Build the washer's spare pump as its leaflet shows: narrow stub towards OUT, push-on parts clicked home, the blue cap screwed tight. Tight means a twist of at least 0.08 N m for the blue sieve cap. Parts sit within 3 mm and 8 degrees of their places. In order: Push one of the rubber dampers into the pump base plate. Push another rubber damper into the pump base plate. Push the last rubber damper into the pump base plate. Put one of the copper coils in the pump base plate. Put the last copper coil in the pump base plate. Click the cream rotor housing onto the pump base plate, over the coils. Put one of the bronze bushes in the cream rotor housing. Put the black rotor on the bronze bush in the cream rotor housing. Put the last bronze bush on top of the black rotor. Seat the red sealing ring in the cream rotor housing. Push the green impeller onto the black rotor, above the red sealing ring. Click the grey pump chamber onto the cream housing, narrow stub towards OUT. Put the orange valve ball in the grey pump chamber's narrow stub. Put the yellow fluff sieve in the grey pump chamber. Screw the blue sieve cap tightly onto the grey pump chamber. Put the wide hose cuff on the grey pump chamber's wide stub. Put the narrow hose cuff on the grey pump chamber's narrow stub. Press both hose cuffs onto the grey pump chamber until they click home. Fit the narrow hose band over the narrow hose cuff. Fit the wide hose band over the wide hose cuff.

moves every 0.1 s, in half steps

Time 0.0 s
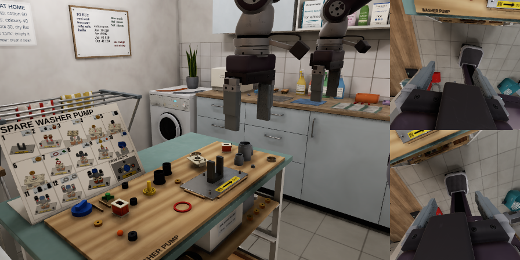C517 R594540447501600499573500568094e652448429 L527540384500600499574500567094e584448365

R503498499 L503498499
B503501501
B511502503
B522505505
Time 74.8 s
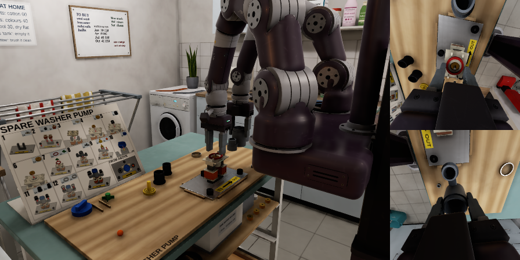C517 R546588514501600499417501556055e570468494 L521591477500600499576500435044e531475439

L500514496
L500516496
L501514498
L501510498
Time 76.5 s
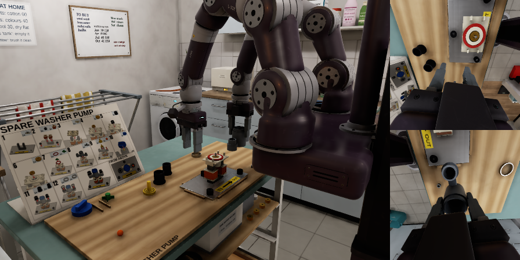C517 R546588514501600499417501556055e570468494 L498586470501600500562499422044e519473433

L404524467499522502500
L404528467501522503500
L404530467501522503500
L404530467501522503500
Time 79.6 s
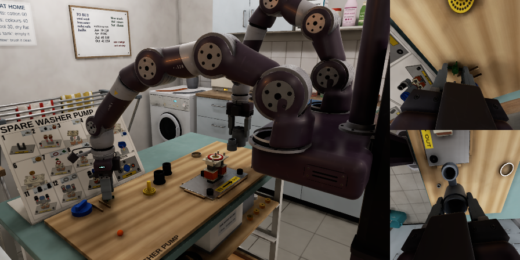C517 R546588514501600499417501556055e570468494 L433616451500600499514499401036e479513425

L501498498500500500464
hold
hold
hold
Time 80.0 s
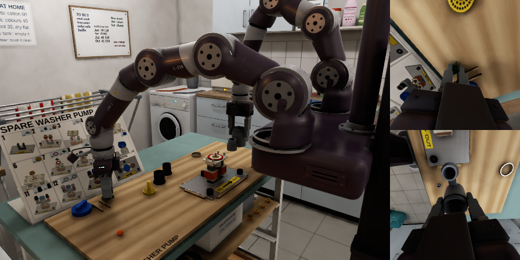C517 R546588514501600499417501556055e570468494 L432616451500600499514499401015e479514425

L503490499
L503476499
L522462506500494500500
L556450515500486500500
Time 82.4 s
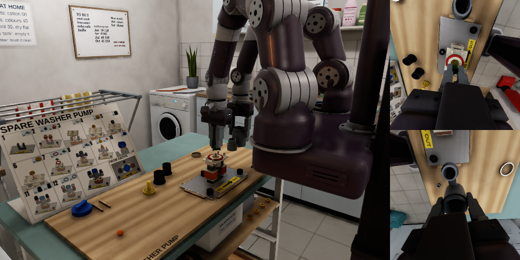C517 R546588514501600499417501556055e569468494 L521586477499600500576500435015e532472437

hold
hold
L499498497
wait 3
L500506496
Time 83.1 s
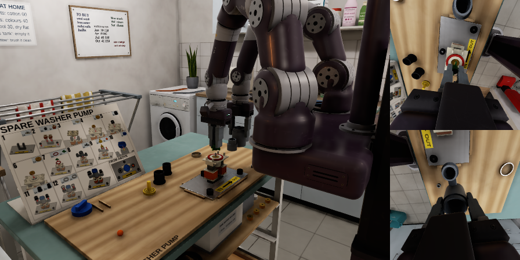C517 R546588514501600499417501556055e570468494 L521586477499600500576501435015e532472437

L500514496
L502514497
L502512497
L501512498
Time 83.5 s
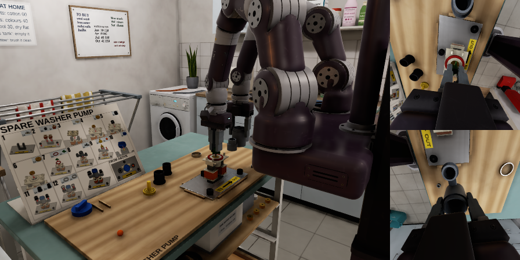C517 R546588514501600499417501556055e570468494 L521589477499600500576500435015e531474438

L501514498
L501514498
L501514498
L501510498
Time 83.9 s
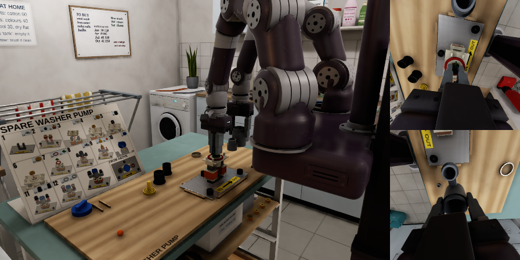C517 R546588514501600499417501556055e570468494 L521592477499600500576500435015e531476440

L501514498
L499516497
L499516497
hold
hold
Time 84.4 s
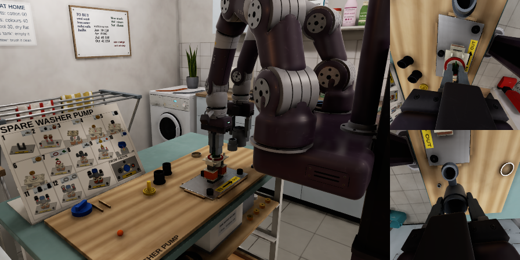C517 R546588514500600499417501556055e569468495 L521592477499600500576501435015e531476440

L501506498
L499496497
L499494497
L501492498
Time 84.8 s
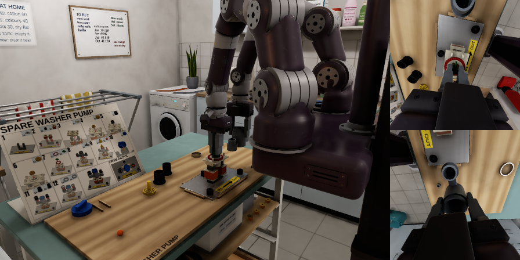C517 R546589515501600499417501556055e570468494 L521592477500600500576500435015e531476440

L501494498
hold
hold
hold
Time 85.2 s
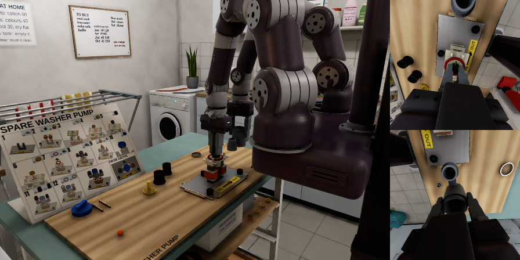C517 R546588514501600499417501556055e570468494 L521592477499600500576500435015e531476440

L501496498502500501521
hold
L500498496
hold
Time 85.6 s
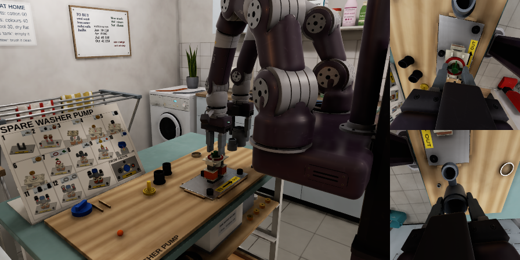C517 R546588514501600499417501556055e570468494 L521592477499600501576501435036e531475440

L501488498498500499500
L502468497
L488460481
L462464453
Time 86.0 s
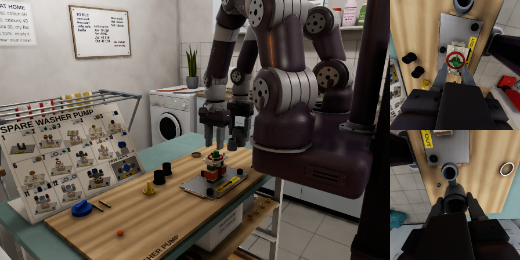C517 R546589515501600499417501556055e570468494 L518585474499600500576501435036e531472436

R489480482500502500500 L443480434498500499500
R471450458500504500500 L436500427
R461432439500504500500 L434516426
R459430431500504500500 L437520425
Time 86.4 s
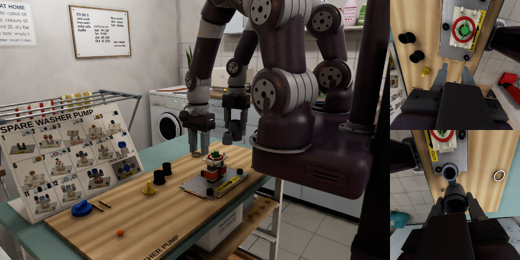C517 R540578505501600500418500558055e571462486 L504586459501600500576500435036e524469428

R452444427498504499500 L437522425
R447472419497506501500 L437524428
R443498415497506501500 L436526430
R443514415497506501500 L435526429
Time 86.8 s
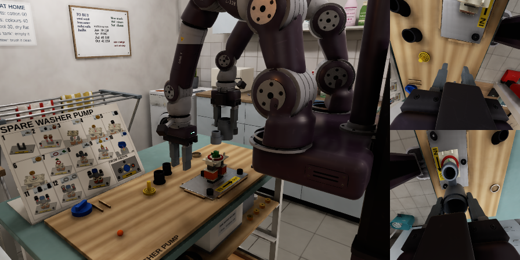C517 R527573488501600500421501561055e569460476 L490591444501600500576499435036e513471422

R448520422499506502500 L436528427
R460522436499504502500 L437528428
R476516457 L439528429
R490508481499502502500 L441532430
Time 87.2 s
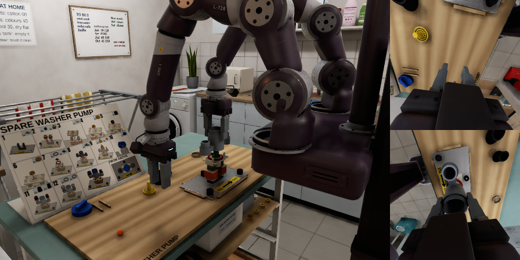C517 R519578476501600500423501563055e561464470 L475598429501600500576499435036e502476415

L440532432
L440532432
L438534431
L438534431
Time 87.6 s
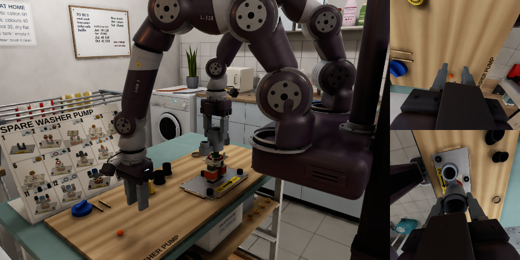C517 R519578476501600500423501564055e561464470 L461605415501600500576499435036e491484406

L446530437
L456526448
L471516465
L490506485
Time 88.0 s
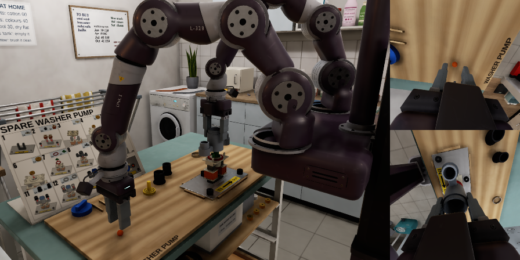C517 R519578476501600500423501564055e561464470 L452610405501600500576499435036e484491399

hold
hold
hold
hold
hold
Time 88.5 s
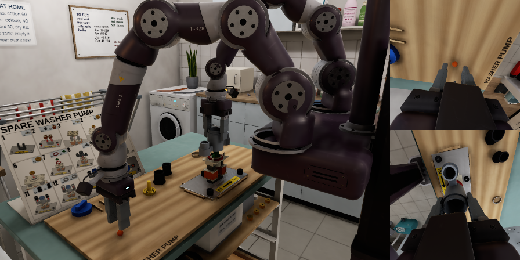C517 R519578476501600500423501564055e561464470 L452611405500600500576500435036e484491399

R503498502 L503498502
hold
hold
hold
hold
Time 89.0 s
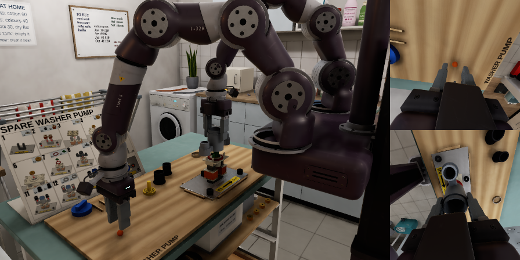C517 R519578476501600500423501564055e561464470 L452611405500600500576499435036e484491399

R503512499
R504526500
R504524500
R504514500
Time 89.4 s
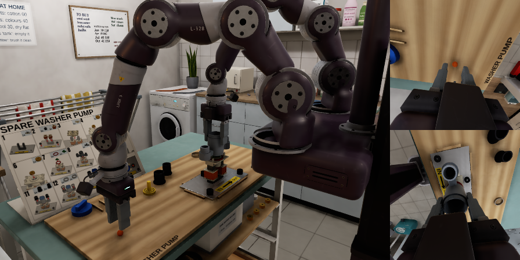C517 R519582476501600500423501564055e558467470 L452611405500600500576499435036e484491399

R503510499
R503508499
hold
hold
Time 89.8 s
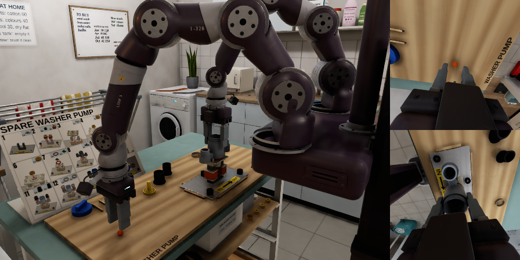C517 R519585476501600500423501564055e557468470 L452611405500600500576500435036e484491399

hold
R503504499 L503520499
R503512499 L503540499
R502514501 L502534501
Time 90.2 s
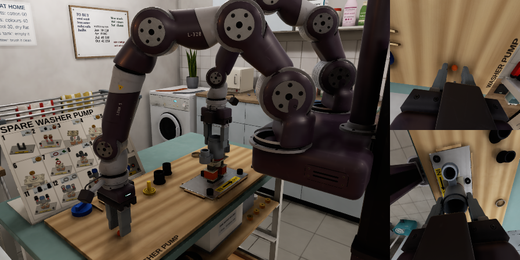C517 R519585476501600500423501564055e557468471 L452616405501600500576499435036e482495400

R503518499498500499500 L502518501
R503522499 L500508500
R503524499
hold
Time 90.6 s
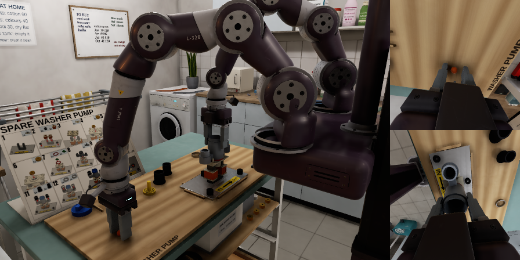C517 R519585476500600499423501564055e556469471 L453618405500600500576500435036e481497400

L499498502
hold
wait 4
L496498502
hold
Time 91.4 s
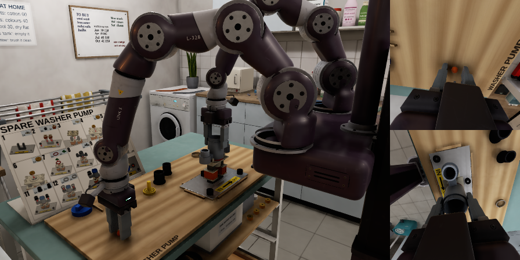C517 R519585476500600499423501564055e556469471 L452618405500600500576500435036e481497400

L499500502
hold
hold
L499498502500500500474
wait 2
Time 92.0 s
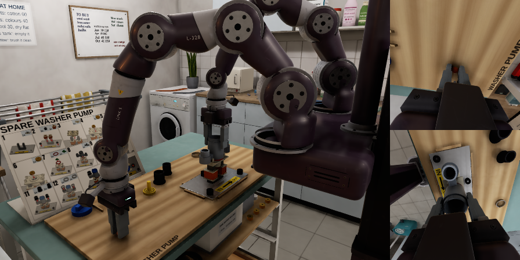C517 R519585476500600499423501564055e556469471 L452618405500600500576500435015e481497400

hold
R503516499500500500500 L499492502
R503504499 L499480502500500500495
R503496499 L515468518
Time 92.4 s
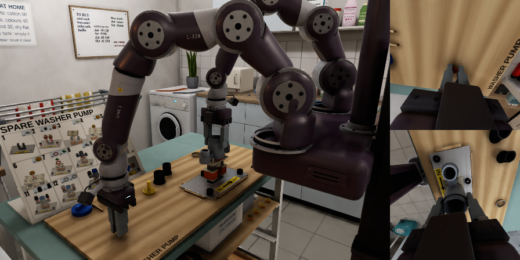C517 R519585476500600499423501564055e557469471 L452616406500600500576500435014e482496400

L543458545
R503494499 L563456563
L568456571e547460543
L568460571e552462543
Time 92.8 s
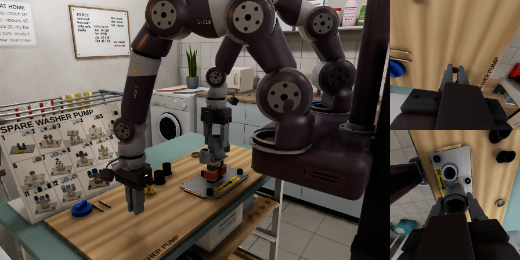C517 R519585476501600500423501564055e557469471 L463607417499600499576500435014e491486408

R502498501 L567460572e551464540
L565460571
L568462571
L568462571
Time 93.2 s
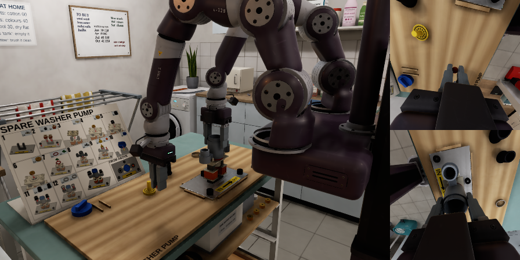C517 R519585476501600499423501564055e557468471 L478598433499600499576500435014e503477416

L567462572
L553470557
L526486526
hold
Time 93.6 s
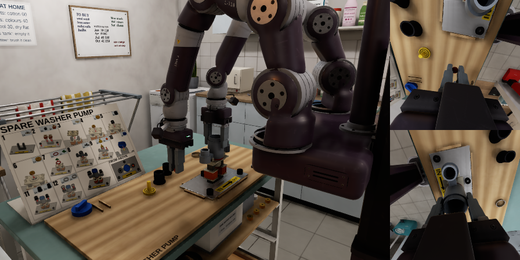C517 R520585476500600499423501564055e557468471 L488592443499600499576500435014e512473421

hold
hold
hold
L504498500
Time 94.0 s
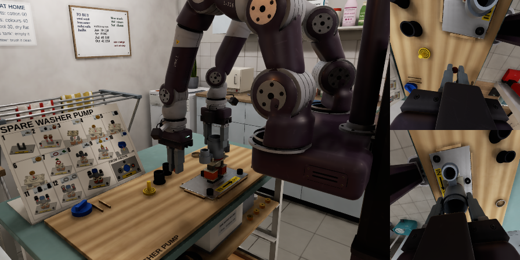C517 R519585476501600499423501564055e557468471 L488592443500600500576500435014e511473421

L506498501
hold
hold
hold
R503496499
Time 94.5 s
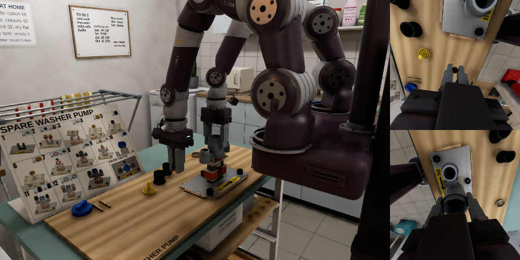C517 R519585476501600499423501564055e557468471 L488592444500600500576500435014e512473421

R503494499
hold
hold
R503500499
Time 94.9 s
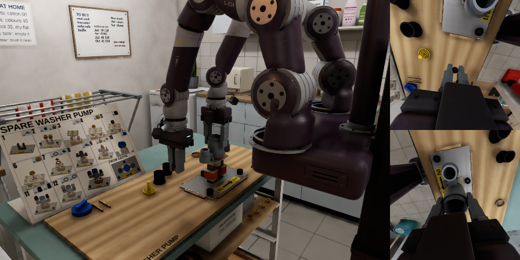C517 R519585476501600499423501564055e557468471 L488592444500600500576500435014e512473421

hold
R503500499
hold
L504498498
hold
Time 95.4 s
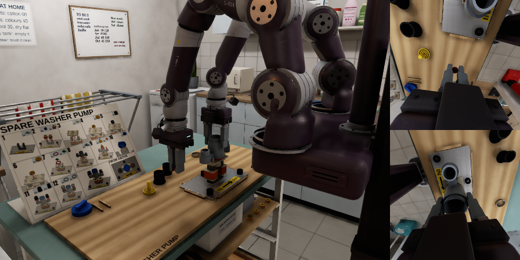C517 R520585476501600499423501564055e557468471 L488592443500600500576500435014e512473421

R503498499500500500511
hold
hold
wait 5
R500498500
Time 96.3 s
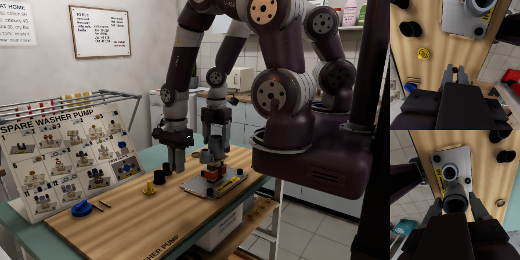C517 R520585476501600499423501564066e557468471 L488592443500600500576500435014e512473421

hold
hold
hold
R503500499500500500474
hold
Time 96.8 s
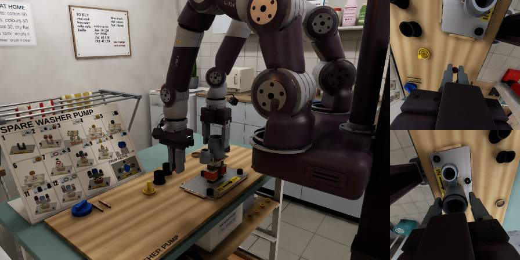C517 R519585476501600499423501564066e557469471 L488592443500600500576500435014e512473421

R503498499
hold
R503500499
R503506499
R503512499
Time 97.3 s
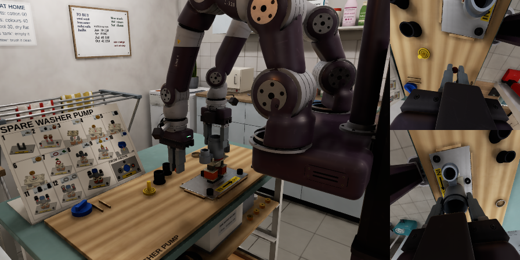C517 R519585476501600500423501564055e557469471 L488592443500600500576500435014e512473421

R503518499
R502522501
R502524501
R502526501 L499500502
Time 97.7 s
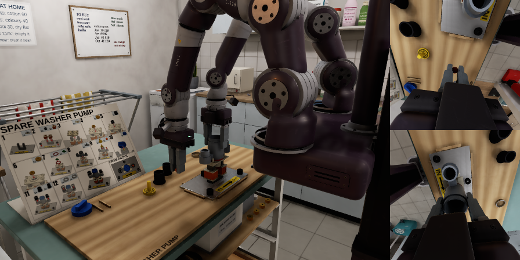C517 R519585476500600500423500564055e556469471 L489592443500600500576500435014e512473421

hold
hold
hold
R503512499500500500500
R503500499
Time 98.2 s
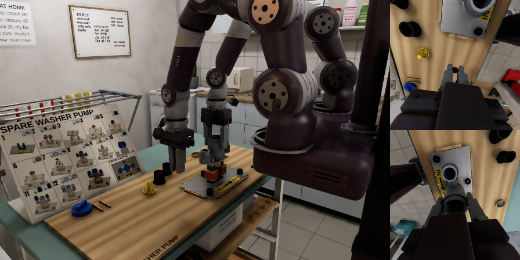C517 R519586476500600500423500564055e556469471 L489592443500600500576500435014e512473421

R503496499
hold
hold
hold
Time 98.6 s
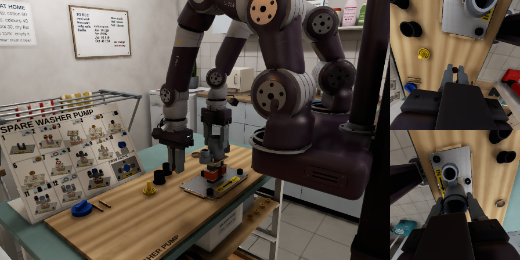C517 R519586476500600499423500564055e557469471 L488592443500600500576500435014e512473421

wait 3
R503494499
hold
hold
R503492499500500500517
hold
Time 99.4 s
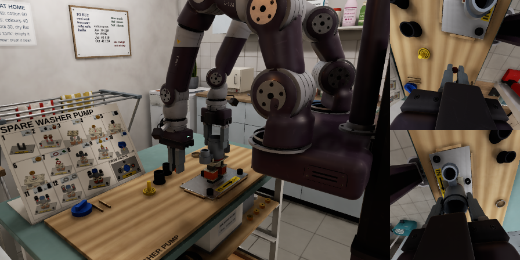C517 R519586476500600499423501564060e557469471 L488592443500600500576500435014e512473421

hold
hold
R504480500
R509440505
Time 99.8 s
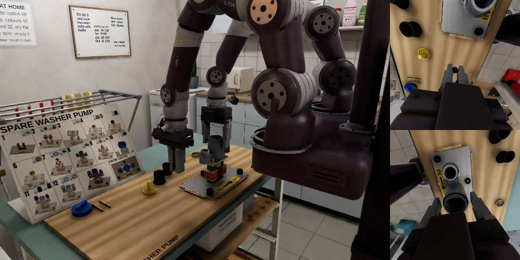C517 R520583476500600499423501564072e558467470 L488592443500600500576500435014e512473421

R525424516
R549438532
R563468543 L515482513
R571500549 L536454539
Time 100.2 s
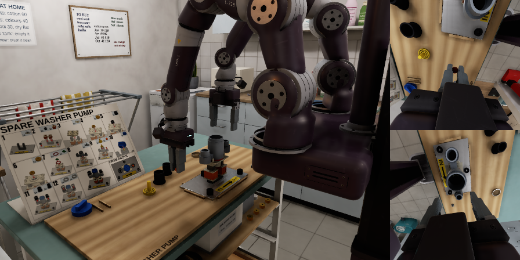C517 R528570482500600499423500564072e571458472 L489591444500600500576500435014e513472421

R575522554 L552436555
R576534552 L556430559
R573540550 L556432559
R569546548 L559438563
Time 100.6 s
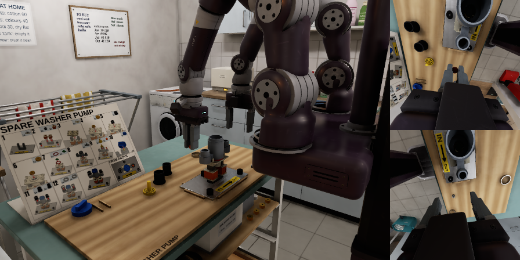C517 R544577494500600498423501564072e575459479 L501577457499600499576501435014e525464421

R568550546 L562448565
R568554546 L565458569
R567554545 L567474572
R567554545 L571492574
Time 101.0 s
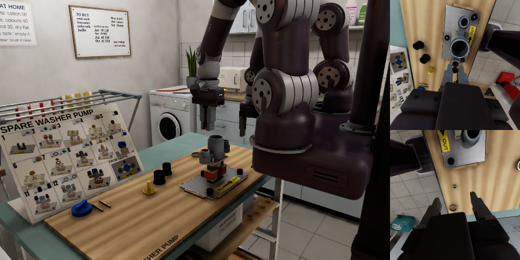C517 R558589504500600498423501564072e575465490 L515568472499600499576501435014e533462425

R565556544 L567516572
R565556544 L563538568
R565556544e512548580 L550550554e509524533
R565558544e515550587 L533554535
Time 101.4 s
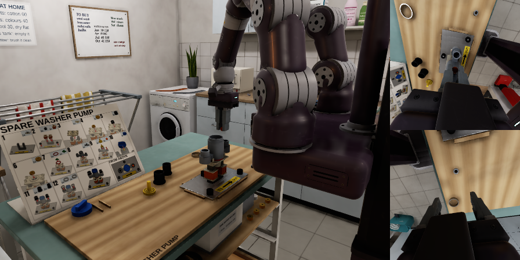C517 R572601514500600499423501564072e578474505 L528575486499600499576500435014e537469437

R557554537e521550581 L519544520e502524524
R545544526e527544559
R530528517e522530531
R513510505e508514509 L501498494
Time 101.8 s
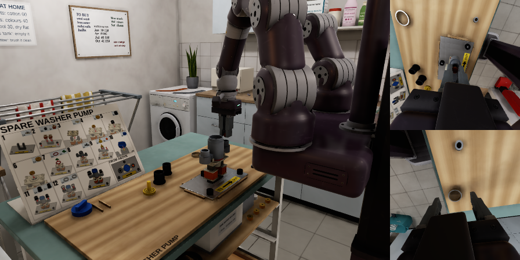C517 R582611521500600498423501564072e584483519 L531580489499600500576500435014e538473440

Re500502500
R499498497501502498500
hold
hold
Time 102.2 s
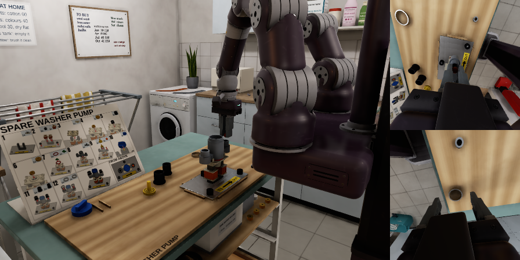C517 R583611521500600499424501564072e584484519 L531580489499600500576500435014e538473441

hold
L500498496
hold
R499500497 L497498494
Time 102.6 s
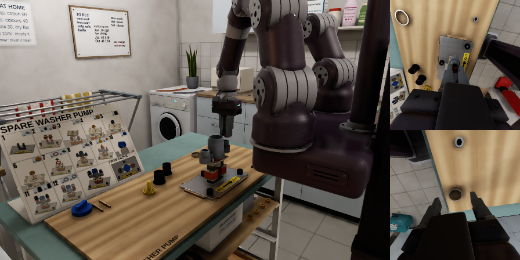C517 R583611521500600499424501564072e584484519 L531580488499600500576500435014e538473440

R498500496 L497498494
hold
hold
hold
